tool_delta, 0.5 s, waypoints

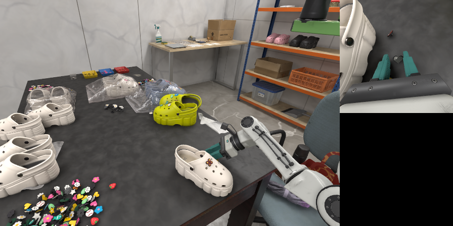R 176 561 612, -75 64 16, 21 0 98, 35. Camera 579, 0 49 87, 100 0 0

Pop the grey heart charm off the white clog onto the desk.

R513500484500500500500
